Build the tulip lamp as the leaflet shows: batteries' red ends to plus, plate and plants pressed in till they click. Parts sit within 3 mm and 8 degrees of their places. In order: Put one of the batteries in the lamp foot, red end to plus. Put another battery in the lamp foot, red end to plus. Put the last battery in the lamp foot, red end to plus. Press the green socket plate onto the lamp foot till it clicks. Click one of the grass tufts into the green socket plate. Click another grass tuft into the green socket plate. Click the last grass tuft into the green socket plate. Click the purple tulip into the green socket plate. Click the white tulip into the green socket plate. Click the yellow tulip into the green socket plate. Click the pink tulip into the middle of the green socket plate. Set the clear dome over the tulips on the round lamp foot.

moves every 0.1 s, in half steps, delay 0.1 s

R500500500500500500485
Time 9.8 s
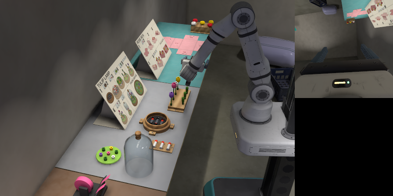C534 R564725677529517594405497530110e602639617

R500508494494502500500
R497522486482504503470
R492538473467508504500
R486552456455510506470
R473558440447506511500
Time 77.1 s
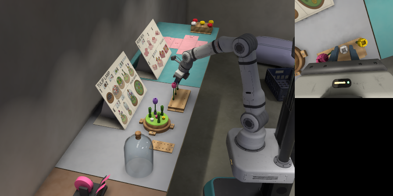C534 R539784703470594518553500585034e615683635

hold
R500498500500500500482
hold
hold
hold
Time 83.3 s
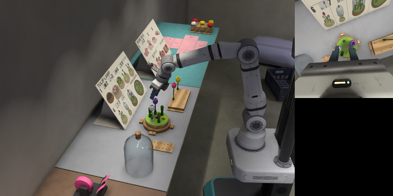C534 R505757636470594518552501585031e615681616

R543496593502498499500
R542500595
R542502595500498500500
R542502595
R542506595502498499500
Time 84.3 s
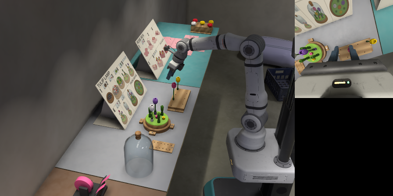C534 R529759688470594517549500587034e621680625

R541526592500498500500
R540532590
R537540582
R530546568502500499500
R519544544
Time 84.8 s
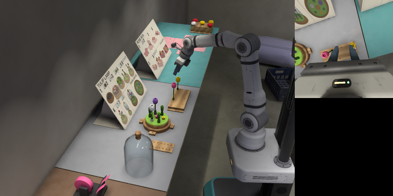C534 R540767712469594516547501588034e618683635

R510536522
R504520505
R500506500
hold
R500500500
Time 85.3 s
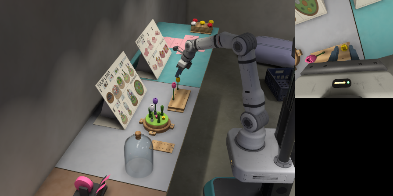C534 R543774718470594516547500588034e616684640

R500502500
R500514500
R500528500
R501534502
R501534502
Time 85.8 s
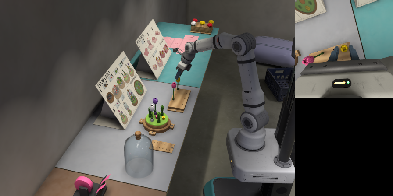C534 R543778718470594516547500588034e615685641

R502530499
R502522499
R500510500
R500504500
hold
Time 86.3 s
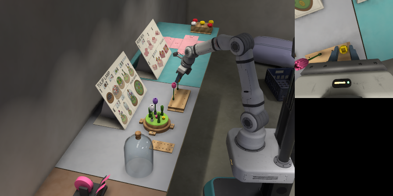C534 R543784718470594516547500588034e614686643

R500500500500500500482
hold
hold
hold
R500496500
R500480500
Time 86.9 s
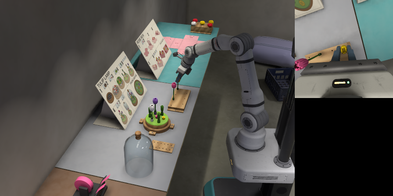C534 R543784718470594516547500588020e614686643

R500460496
R505450474
R511452451
R517460425
R516468411
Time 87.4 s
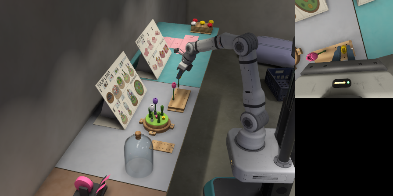C534 R544775713470594516547500588018e618683636

R512474401
R507480399
R499482400
R493484400
R484484401
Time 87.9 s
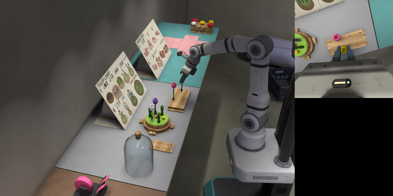C534 R546768687470594517548500588018e631679619

R478486401498498501500
R470490402
R462490405
R456492410
R450496412
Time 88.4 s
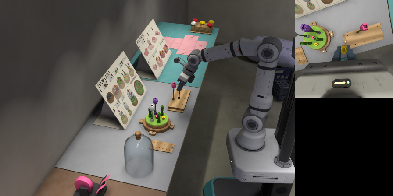C534 R539764660470594517547499588018e638678613

R442500415
R438500419
R438508427
R443514438
R456518457
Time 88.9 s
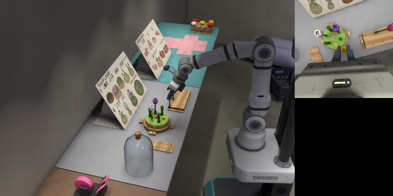C534 R524764638470594517547499588018e631679615

R474520476
R488512490498500501500
hold
R500500500
hold
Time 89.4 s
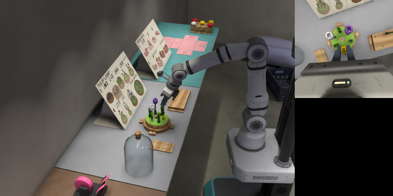C534 R518768631469594516547500588018e624679615

R500502500
R501512502
R501522502
R501524502
R500520500
R500518500
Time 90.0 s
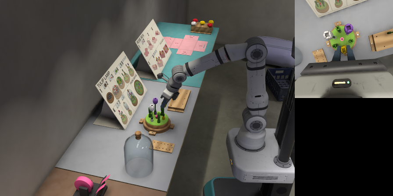C534 R518772631470594516547500588018e622680615

R500518500
hold
hold
R501514502
hold
R501512502
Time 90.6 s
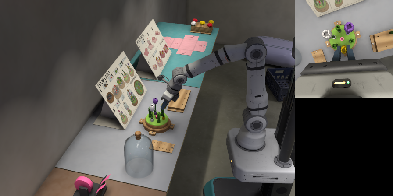C534 R518774631468593516547500588018e622680615

R501506502
R501500502499500498513
hold
hold
hold
R500498500
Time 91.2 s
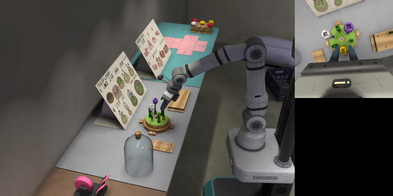C534 R518774632469594516547500588031e622680615

hold
R500496500
R500478500
R500458500
R500440500
